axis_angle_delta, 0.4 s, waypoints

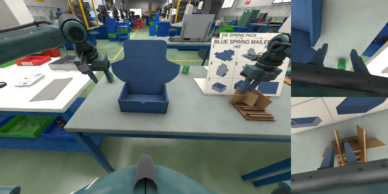R 502 -491 75, 1 1 -100, -6 -100 -1, 26. L 508 198 129, 28 -3 -96, 1 100 -3, 58. Base. Head 0 40. Camera 114 0 361, 76 0 -65, 0 -100 0

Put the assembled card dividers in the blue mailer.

right position: -0.8 -0.6 3.6; rotation: -0.02 -0.02 1.00 23.2
left position: 0.0 0.0 0.0
base: 0.0 0.0 0.0
